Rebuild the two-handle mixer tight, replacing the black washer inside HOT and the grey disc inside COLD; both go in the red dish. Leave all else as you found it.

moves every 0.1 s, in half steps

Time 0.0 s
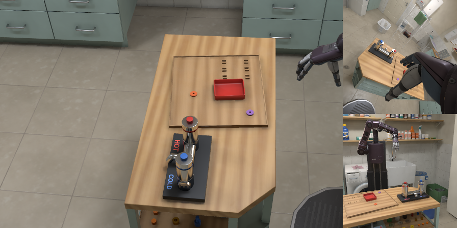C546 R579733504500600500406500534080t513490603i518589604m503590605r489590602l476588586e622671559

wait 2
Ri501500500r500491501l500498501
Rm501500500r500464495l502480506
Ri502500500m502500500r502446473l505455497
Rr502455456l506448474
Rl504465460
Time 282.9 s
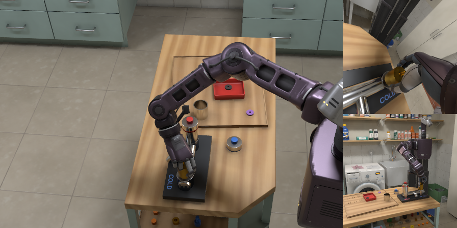C546 R488805494500600500541500409050t513508605i520571606m505571605r492534555l482533548e529726517

R502498498500620500500l500500501
R499496496500622500500l500500501
R500498498500622502500l500500501e599514564
R500498500500620502500l500500501e589514551
R500498500498596502500
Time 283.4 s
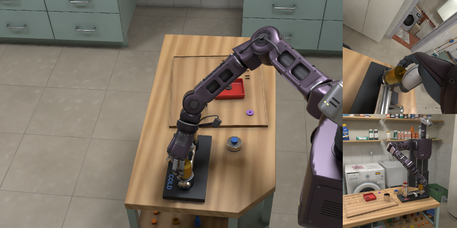C546 R488805495501600501444501417050t513508605i520571606m505571605r492534556l482533549e550726532

R499496494498562502500
R499498492500536500500
R499500494500528500500
R502500500500528500500e482464486
R504500501500528500500e491474491
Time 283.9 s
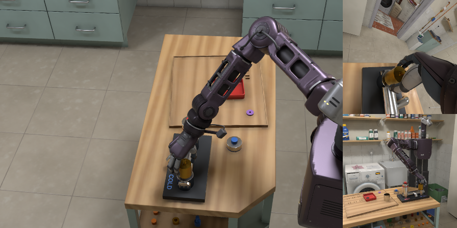C546 R488805494500600500421500439050t513508605i520571606m505571605r492534556l482533549e549716531

R504498499500526500500
R501498494500526500500e513512508
R501500494500530500500
R499500496500548500500
R500500502500572500500
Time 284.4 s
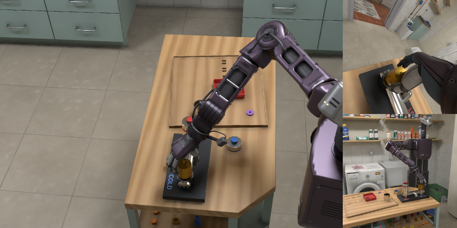C546 R489805493501600500406501465050t513508605i520571606m505571605r492534556l482533549e554723534

R499498504502590500500e521568507
R498496500502604502500
R496496497502616502500e455534480
R498500496500622502500e429520467
R499502494500622500500e394474447
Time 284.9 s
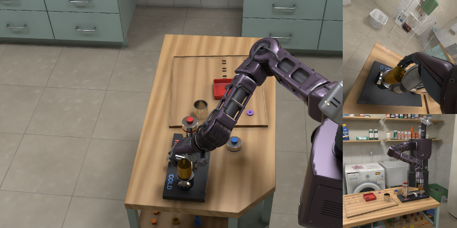C546 R488805494500600499417501555050t513508605i520571606m505571605r492534556l482533549e550735531

R501502494500618498500
R500498500504618498500
R499496504506620497500e387404387
R501494504504608499500e419434403
R500494502502568500500
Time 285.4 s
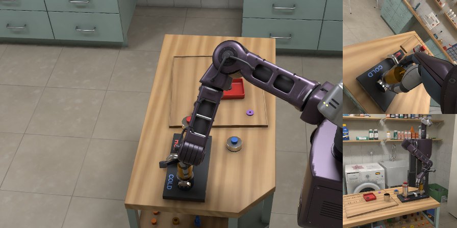C546 R488805494499600500496500600050t513508605i520571606m505571605r492534556l482533550e523718510

R502496502
hold
hold
Rt500501500i500499500m500498500
Rt500504500i500496500m500495500e495492491
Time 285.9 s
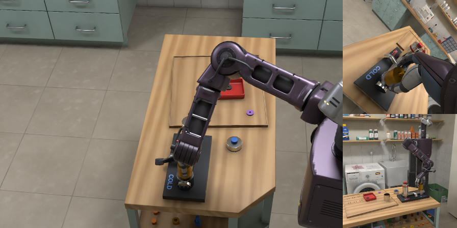C546 R488805494500600500501500600049t513508605i520571606m505570605r492534556l482533550e522717508

hold
Rt500504500i500496500m500495500
R502498498500502500500t500504500i500495500m500495500
Rt500504500i500495500m500495500
Rt500504500i500494500m500495500
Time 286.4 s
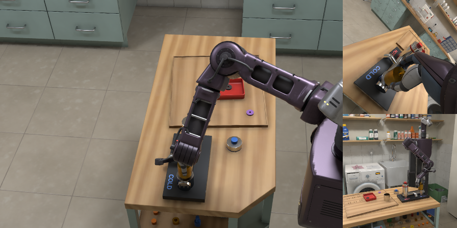C546 R488805494500600500502500600038t513512605i520564606m505563606r492534556l482533550e521716507

Rt500499500i500494500m500499500
Rt500502499i500498499m500498499
Rt500510499i499496499m500495499r500500499
Rt501518497i499494498m500492498r500500497l500500498
Ri499493499l501500498
R502498498500498500500t501517496i499491498m500491497e497494494
R500498498500466500500r500500498l501501498
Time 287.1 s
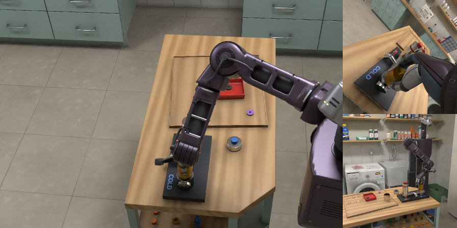C546 R488805494500600500501500600035t513514605i520562605m505562605r492534553l482533548e521715506

R500498500500424500500m500490497r500500498
R500498498500392500500t501518496r500500498l500500498e545492555
R500500498500380500500t501519496i499491498r500500498l500500498e571518584
R499500496500380500500t500520496r500500498e598542603
R499498496498382502500r500500498l500500498e611552597
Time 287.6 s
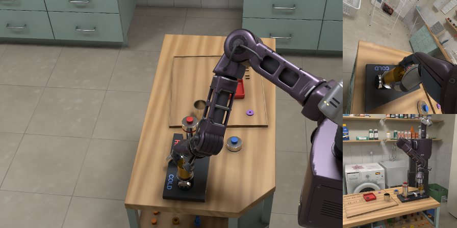C546 R488805494501600500426501568035t514514604i520561605m505561605r492534550l482534545e534717521

R501500496498382502500r500501498e615552582
R501500496500380500500e603540562
R501500496500380500500e569508536
R503502494498380500500
R503500496496406501500t500518496i499490498r499501499l500501499e471436479
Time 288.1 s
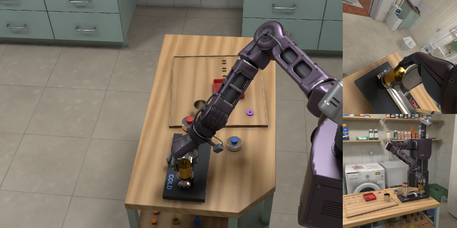C546 R488805494501600501402501482034t513515604i520562605m505562605r492535548l482534544e552720533

R502498498498442500500e473454481
R500498498500468500500
R500500500500476502500
R500500500500476502500e507522507
R500500498500474500500e520536516
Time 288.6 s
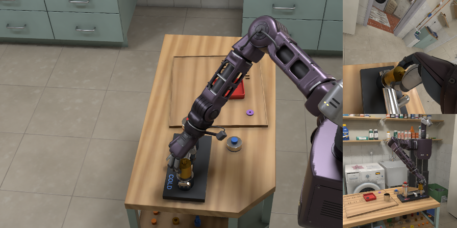C546 R488805494500600500418500443034t514514604i520561605m505562605r491535547l482535543e549716530

R501500496500474500500
R501500496500474500500
R502500498500474500500
R502500498500470500500
R502500498502442500500
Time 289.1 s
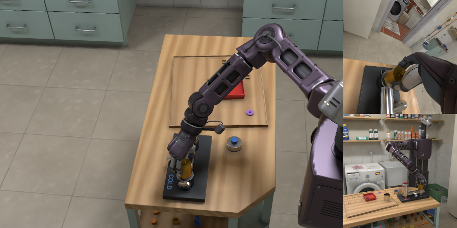C546 R488805494500600500435500424034t514514604i520561605m505561605r491535547l482535543e553725533

R502500498500408500500
R504500498500388500500
R504500498498380500500e426528457
R504500498500378500500t499518496m500490497r500501499
R504500498500380500500e411494437
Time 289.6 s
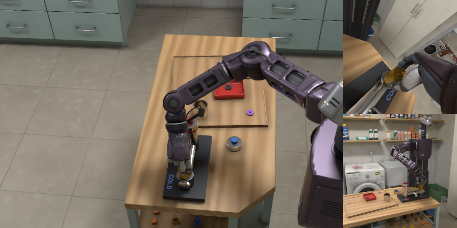C546 R488805494500600500518500402034t514514604i520561605m505562605r491536547l482535543e540735526

R503500496502388500500e408464427
R503500496502398500500e404432413
R502500500502418500500
R502498502502454500500t499520496i500493499m500492498
R502500500502484500500e483480474
